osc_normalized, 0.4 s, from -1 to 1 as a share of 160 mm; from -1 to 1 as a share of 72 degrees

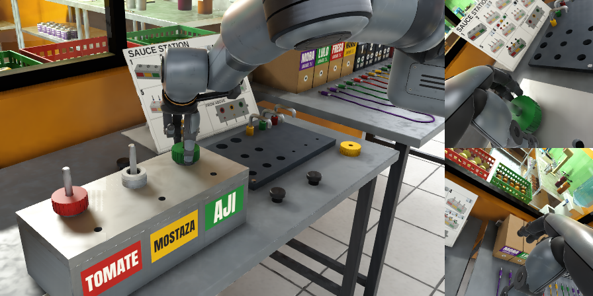R 432 -396 466, -1 0 -100, 90 -43 -1, 96, tips 17 -13 122, 29 106 123, 6 107 125, -18 107 121. L 462 275 150, 1 0 -100, -73 68 -1, 66, tips 17 -5 124, 27 -88 125, 6 -88 124, -13 -40 67. Base. Camera -67 907 543, 51 -74 -43, -82 -58 3

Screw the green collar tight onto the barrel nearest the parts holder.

[-0.002, -0.001, -0.001, 0.000, 0.000, 0.000, -1.00, 0.000, 0.000, 0.000, 0.000, 0.000, 0.000, 0.000, 0.000, 0.000, 0.000, 0.000, 0.000, -0.005, -0.008, 0.002, 0.000, -0.002, 0.402, -0.39, 0.000, 0.000, 0.000, 0.000, 0.000, 0.000, 0.000, 0.000, 0.000, 0.000, 0.000, 0.000, 0.000, 0.000, 0.000]
